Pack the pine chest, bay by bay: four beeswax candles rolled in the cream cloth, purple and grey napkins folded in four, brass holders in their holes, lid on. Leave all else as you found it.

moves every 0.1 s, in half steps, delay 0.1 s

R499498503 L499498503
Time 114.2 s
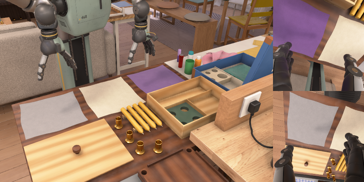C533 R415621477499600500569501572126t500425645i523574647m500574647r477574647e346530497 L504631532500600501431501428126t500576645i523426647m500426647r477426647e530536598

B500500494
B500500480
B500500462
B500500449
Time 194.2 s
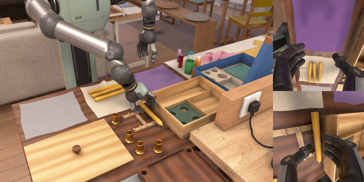C533 R509660464543586525575450542027t500477645i523522646m500521647r477521646e416577489 L514636541500600500550500413070t500545645i523458647m500458647r477458647e548541603

R504510498
R500506500
R498502501
hold
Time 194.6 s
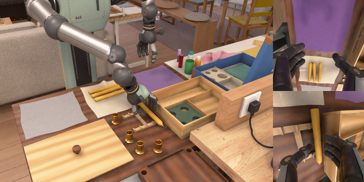C533 R510662463544586525575450542027t500477645i523522646m500521647r477521646e419579491 L514636541500600500550500413070t500545645i523458647m500458647r477458647e548541603

hold
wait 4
R496496505
hold
R496498502
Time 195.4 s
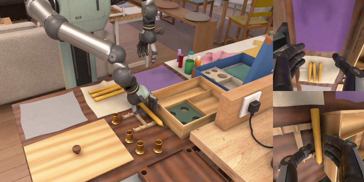C533 R510662463544586525575450543027t500477645i523522646m500521647r477521646e419579491 L514636541500600500550500413070t500545645i523458647m500458647r477458647e548541603

hold
hold
hold
R497500504498500501500
R499506503
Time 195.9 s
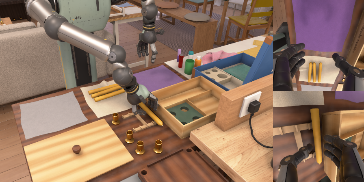C533 R510662463544586525575450542027t500477645i523522646m500521647r477521646e419579491 L514636541500600500550500413070t500545645i523458647m500458647r477458647e548541603

R500510504497498504500
R501514506498498505500
R503514505498498505500
R503514505497498504500
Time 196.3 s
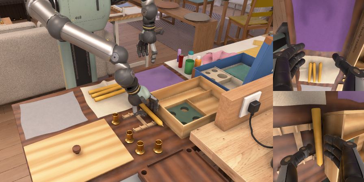C533 R511664464541588524576452544027t500477645i523522646m500521647r477521646e422580493 L514636541500600500550500413070t500545645i523458647m500458647r477458647e548541603

R500510504496498502500e517506512
R497506504496500502500e511504508
R497502504r500501500e511504508
Re510506506
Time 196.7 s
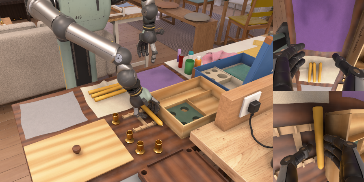C533 R511667464539589523577455546027t500477645i523522646m500521647r477521646e425581495 L514636541500600500550500413070t500545645i523458647m500458647r477458647e548540603

R497500504
hold
hold
Rt500501500i500499500m500499500r500499500
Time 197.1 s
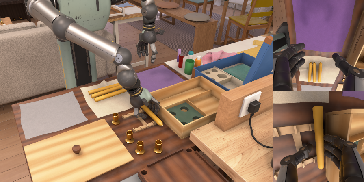C533 R511667464539589522577455546027t500477645i523522646m500521647r477521646e425581496 L514636541500600500550500413070t500545645i523458647m500458647r477458647e548541603

Rt500505500i500496500m500495500r500496500
hold
R496498502501500502500i500496500m500495500r500496500
Rt500505500i500501500m500501500r500501500
Rt500505500
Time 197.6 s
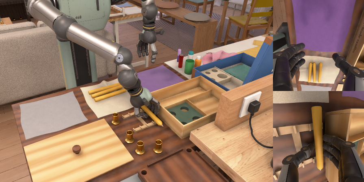C533 R512667464538589523577455545020t500481645i523519646m500518647r477518646e426581496 L514636541500600500550500413070t500545645i523458647m500458647r477458647e548540603

R495500503
Rt500501499i500498500m500497499r500499500
Rt500502498i500496499m500494498r500496499
Rt500505498i500494499m500491498r500494499
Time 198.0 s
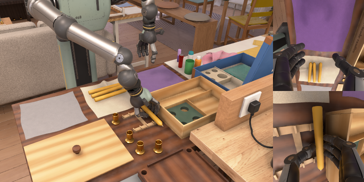C533 R511667464538590523577456545018t500484645i523520646m500520647r477520646e426581496 L514636541500600500550500413070t500545645i523458647m500458647r477458647e548541603

Rt500506498
Rt500507498i500497499m500495499
Rr500497499
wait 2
R495496503
R495490503
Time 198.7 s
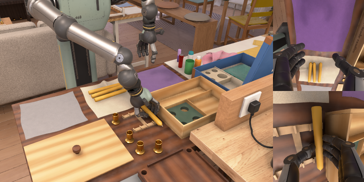C533 R512667464538590523577456545016t500484644i523518646m500517646r477517646e426581496 L514636541500600500550500413070t500545645i523458647m500458647r477458647e548541603

R492474502
R487456502
R483438502
R478428505500498500500
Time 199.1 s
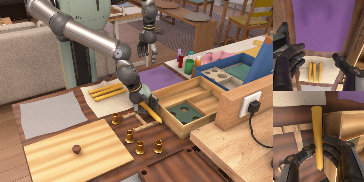C533 R510661464538590523577456545016t500484645i523518646m500517646r477517646e424578494 L514636541500600500550500413070t500545645i523458647m500458647r477458647e548541603

R472434512500494500500
R469452518498486501500e469458484
R472472516496478502500e488466495
R478484514494470501500e508480507
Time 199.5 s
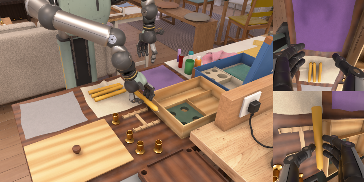C533 R505649466536590524574456552016t500484645i523518646m500517646r477517646e415568490 L514636541500600500550500413070t500545645i523458647m500458647r477458647e548541603

R481492516494466501500
R480494517495466503500
R477496521495468503500
R475496522495468503500
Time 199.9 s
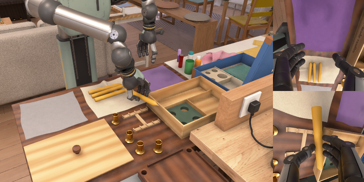C533 R501647469529592528559460570016t500484645i523518646m500517646r477517646e416564491 L514636541500600500550500413070t500545645i523458647m500458647r477458647e548541603

R472498523495466503500
R474496524494466501500
R472498523494466501500
R472498523495466503500
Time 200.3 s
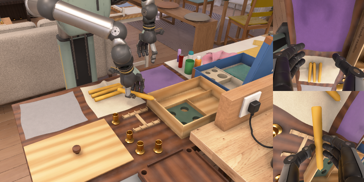C533 R496647474521593530540464584016t500484645i523518646m500517646r477517646e416559491 L514636541500600500550500413070t500545645i523458647m500458647r477458647e548541603

R474498524495468503500
R476498523494468501500
R473496523494468501500
R472498523495466503500
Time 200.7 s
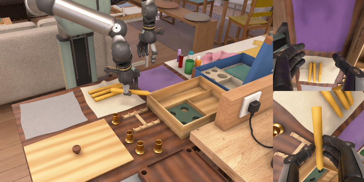C533 R490647479512595530517468593016t500484645i523518646m500517646r477517646e415555492 L514636541500600500550500413070t500545645i523458647m500458647r477458647e548541603

R473498523495466503500
R474498524495468503500
R474496524494468501500
R473498523494468501500
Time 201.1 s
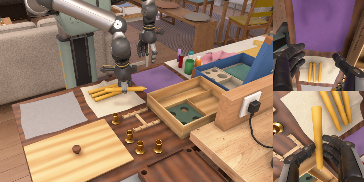C533 R485647483504596528497472596016t500484645i523518646m500517646r477517646e415550494 L514636541500600500550500413070t500545645i523458647m500458647r477458647e548541603

R474498520493466504500
R479500520495466503500e512492510
R482502518494468501500
R482504518494468501500
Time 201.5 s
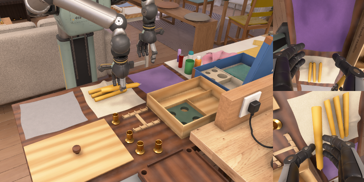C533 R480647488496597523470477593016t500484645i523518646m500517646r477517646e415546495 L514636541500600500550500413070t500545645i523458647m500458647r477458647e548541603

R482504518495468503500e509494509
R482508518495472503500e505506502
R475528526496482502500
R471546531
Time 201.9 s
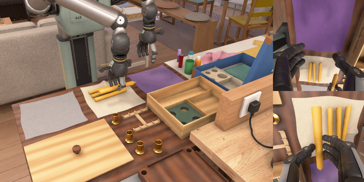C533 R476649492490598517450481584016t500484645i523518646m500517646r477517646e416545496 L514636541500600500550500413070t500545645i523458647m500458647r477458647e548541603

R475550526
R485548519
R494536510
R495528507
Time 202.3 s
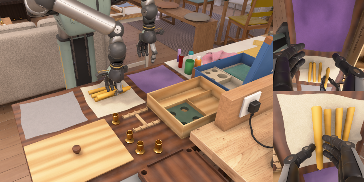C533 R472660496490598516449481584016t500484645i523518646m500517646r477517646e414550493 L514636541500600500550500413070t500545645i523458647m500458647r477458647e548541603

R495518507
R494512505499500498500
R497506504
hold
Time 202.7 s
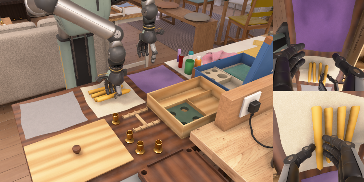C533 R472664497490598516449481584016t500484645i523518646m500517646r477517646e414553492 L514636541500600500550500413070t500545645i523458647m500458647r477458647e548541603

hold
R498498501
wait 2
R498500501
R498502501
R496506502
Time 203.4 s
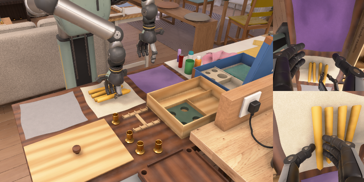C533 R472665497490598516449481584016t500484645i523518646m500517646r477517646e414553492 L514636541500600500550500413070t500545645i523458647m500458647r477458647e548541603

R496508502
R496510502
R497510504
R497508504
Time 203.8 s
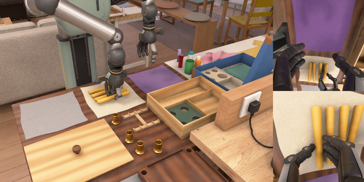C533 R472667497490598516449481584016t500484645i523518646m500517646r477517646e414555492 L514636541500600500550500413070t500545645i523458647m500458647r477458647e548541603

hold
hold
hold
Rt500504499i500498500m500497500r500498500
Rt500499500i500499500m500499500r500499500
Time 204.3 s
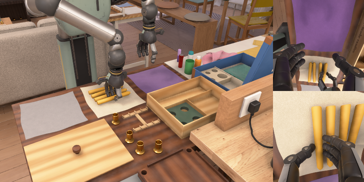C533 R471668498490598516449481584016t500484645i523518646m500517646r477517646e415556492 L514636541500600500550500413070t500545645i523458647m500458647r477458647e548541603

Ri500501500m500501500r500501500
hold
Rt500499500i500502500m500502500r500502500
Ri500502500m500502500r500502500
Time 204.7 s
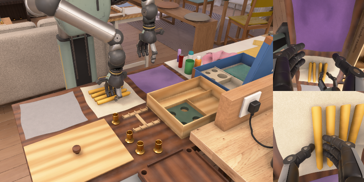C533 R471668498490598516449481584018t500482645i523519646m500518647r477518646e415556492 L514636541500600500550500413070t500545645i523458647m500458647r477458647e548541603

Rt500496500i500504500m500503500r500504500
Rt500495500i500503500r500503500
Ri500502500m500502500
R498500501
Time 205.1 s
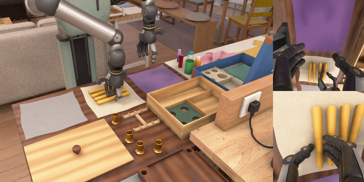C533 R471668497490598516449481584023t500480645i523522646m500521647r477521646e415555492 L514636541500600500550500413070t500545645i523458647m500458647r477458647e548541603

hold
Ri500499500
hold
Rt500499500i500500501
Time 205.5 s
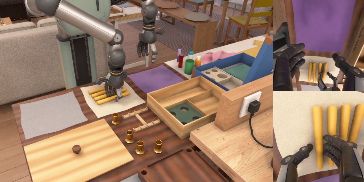C533 R472668497490598516449481584027t500477645i523522646m500522647r477522646e415556492 L514636541500600500550500413070t500545645i523458647m500458647r477458647e548541603

hold
hold
hold
hold
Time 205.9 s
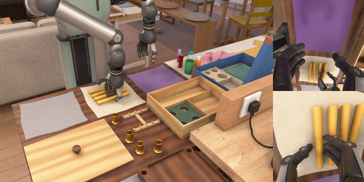C533 R471668497490598516449481584027t500476645i523522647m500522647r477522646e415556492 L514636541500600500550500413070t500545645i523458647m500458647r477458647e548541603

Ri500500499
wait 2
R498496501 L496500502t500497500i500503500m500503500r500503500
R498492501 L492502502t500494500i500507500m500507500r500507500
R498482501 L482504500t500491500i500510500m500510500r500510500
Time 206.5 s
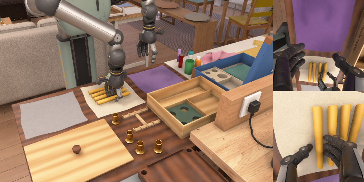C533 R472668497490598516449481584028t500476645i523522646m500522647r477522646e415556492 L514636541500600500550500413070t500545645i523458647m500458647r477458647e548541603

R497470499 L471508501500502500500t500489500i500512500m500512500r500512500
R495454503 L458514501t500488500i500512500m500512500r500512500e487500471
R490446507 L447520502503504501500t500488500i500511500m500511500r500511500
R473452518499500498500 L440522501503504501500t500489500i500505500m500505500r500505500
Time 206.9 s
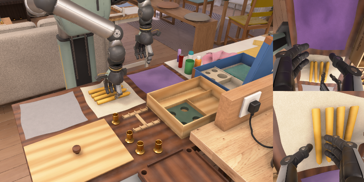C533 R471662498490598516449481584028t500476645i523522646m500522647r477522646e413552492 L508638541500600500549500413048t500535645i523470647m500470647r477470647e546541599

R456468529496500497500 L439522499501504502500t500494500i500504500m500504500r500504500
R447484538494500496500e455476491 L437524500501506502500t500497499i500502499m500502499r500502499
R445494541493498495500 L436524501t500493498i500506499m500506499r500506499
R443498542494498496500 L437524500502504499500t500498500i500501500m500501500r500501500
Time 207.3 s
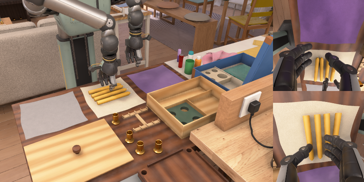C533 R465655502492599514449484584028t500476645i523522646m500522647r477522646e404545490 L497643541499600502546502411033t500526645i523476647m500476647r477476647e542543590

R445498541494500496500 L439522499503506501500t500499500
R444500540494500496500 L440526501501506502500
R445502541494498496500 L443528502501506502500e470514455
R447506542494498496500 L447534502e468518454
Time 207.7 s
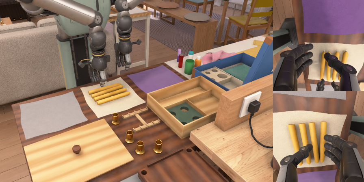C533 R451655512495600508448491585028t500476645i523522646m500522647r477522646e394543488 L482649541499600503542503410028t500523645i523478647m500478647r477478647e536546579

R451514541495500496500 L453540501
R464524534 L467542501
R474530529 L478538500
R488528520e515516499 L485530501
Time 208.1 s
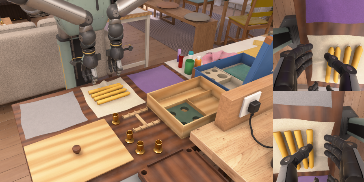C533 R442657519498600504447496585028t500476645i523522646m500522647r477522646e390544487 L473657541499600504541504409029t500524645i523477647m500477647r477477647e530551570

R492524515 L487524502
R494516510 L492516502
R496512509 L494510501
L496506502
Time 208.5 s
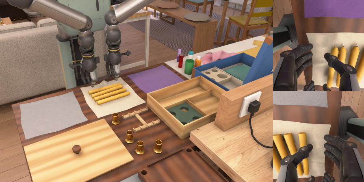C533 R439663523498600504447495585028t500476645i523522646m500522647r477522646e392547486 L470663540498600504541504409029t500524645i523477647m500477647r477477647e528555566

R499502503
L499500503
hold
hold
hold
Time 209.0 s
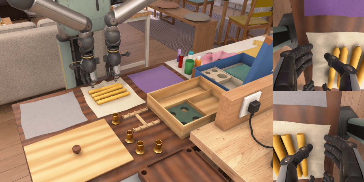C533 R439665523498600504447495585028t500476645i523522646m500522647r477522646e393548486 L469664540498600504541504409029t500524645i523477647m500477647r477477647e528556566

hold
hold
R502500504
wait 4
L501500502
R498502501 L501502502500498500500
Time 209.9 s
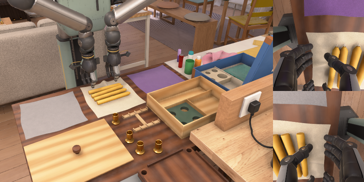C533 R439665523498600504447495585028t500476645i523522646m500522647r477522646e393548486 L469664540498600504541504409029t500524645i523477647m500477647r477477647e528556566

R498504501498502501500 L501504502500496500500
R501506502498504501500 L501508502499494498500
R501508502500506500500 L501510502497492499500
R498510501500506500500 L501510502498490501500
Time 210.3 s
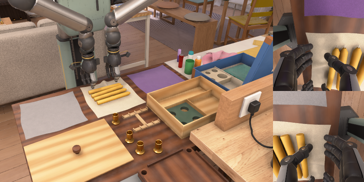C533 R439666523498600503448496585028t500476645i523522646m500522647r477522646e394549486 L469666540499600504544504410029t500524645i523477647m500477647r477477647e528557566

R498512501499506498500 L501510502498490501500
R498512501499506498500 L503510501499492498500
R498510501500506500500 L503510501499492498500
R498506501 L501508502497494499500
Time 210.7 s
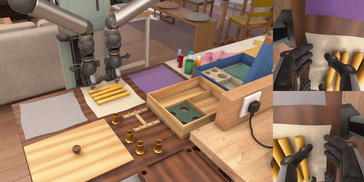C533 R439669523498600504452496588028t500476645i523522646m500522647r477522646e394551485 L470668540499600502550503413029t500524645i523477647m500477647r477477647e528559565

R499504503498502501500 L501506502497496499500
L501504502500496500500
R499502503500502500500
hold
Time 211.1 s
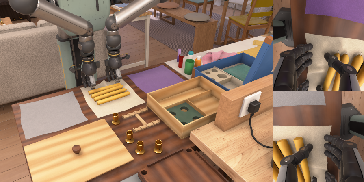C533 R439670523498600503454497589028t500476645i523522646m500522647r477522646e395552485 L470670540499600501553502415028t500524645i523477647m500477647r477477647e528561565

Lt500501500
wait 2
Rt500503500i500497500m500496499r500497500 Lt500497500i500504500m500504500r500504500
Rt500504500i500496500m500494499r500495500 Lt500496500i500505500m500505500r500505500
Rm500495500 Lt500496500i500505500m500505500r500505500
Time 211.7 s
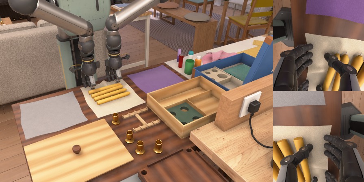C533 R439670523499600503455497589025t500477645i523521646m500520647r477521646e394552485 L470670540499600502553502415027t500523645i523479647m500479647r477479647e528561565

R499502503t500504500i500496500m500496500r500495500 Lt500496500i500505500m500505500r500505500
Rt500504500i500496500m500496500r500495500 Lt500496500i500505500m500505500r500505500
Ri500496500m500495500r500495500 Lt500496500i500505500m500505500r500505500
Rt500504500i500496500r500495500 Lt500496500i500505500m500505500r500505500
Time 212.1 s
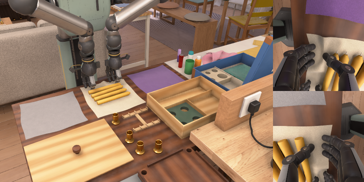C533 R439670523499600503455497589016t500481644i523516646m500515646r477515647e394552485 L470670540499600502553502415017t500519645i523485647m500485647r477485647e528561565

Ri500496500m500496500r500495500 Lt500496500i500505500m500505500r500505500
Rt500504500i500496500m500495500r500495500 Lt500496500i500505500m500505500r500505500
Ri500496500m500495500r500495500 Lt500495500i500505500m500506500r500506500
Rt500503501i500496500m500495500r500495500 Lt500495500i500505500m500506500r500506500
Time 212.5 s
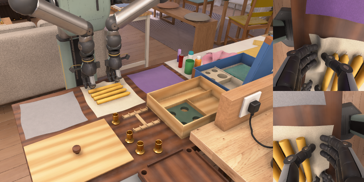C533 R439670523499600503455497589009t500484644i523513646m500511646r477510647e394552485 L470670540499600502553502415009t500516645i523489647m500489647r477489647e528561565

Rt500503501i500496500m500495500r500495500 Lt500495500i500505500m500506500r500506500
Rt500504500i500496500m500495500r500495500 Lt500494500i500506500m500507500r500506500
Rt500505500i500496500m500495500r500495500 Lt500495500i500506500m500506500r500506500
Rt500505500i500496500m500495500r500496500 Lt500494499
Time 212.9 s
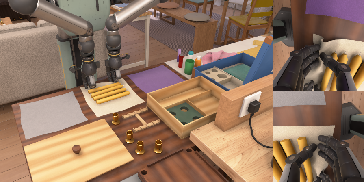C533 R439670523499600503455497589000t500487645i523508646m500505647r477504647e394552485 L470670540499600502553502415000t500512645i523495647m500495647r477496647e528561565

Ri500495500 Li500502499m500505498r500503499
Rt500505500i500495500 Lt500488494i500505497m500509496r500505497
Rt500505500i500495500 Lt500482491i500507496m500512494r500508496
Rt500501500i500500499r500499500 Lt500481490i500507496m500513494
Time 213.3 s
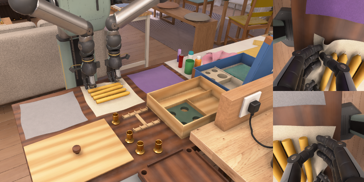C533 R439669523499600503455497589000t500490645i523503647m500503648r477501647e394552485 L470670540499600502553502415000t500511646i523501645m500494648r477502646e528561565

Rt500507496i500498498m500494497r500496498 Li500505498
Rt500513494i500495498m500490496r500493497 Lt500482491
Rt500517491i500493497m500488495r500492496
R498502501
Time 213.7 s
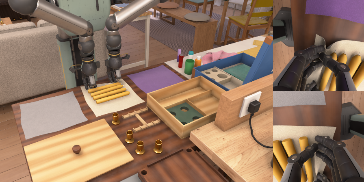C533 R439669523499600503455497589000t500491645i523499645m500503648r477496645e394552485 L470670540499600502553502415000t500510645i523506643m500494648r477505644e528561565

R500504500 L500502500
R500504500 L502502499
R501504497m500487494 L503502496
R502504495 L504502495
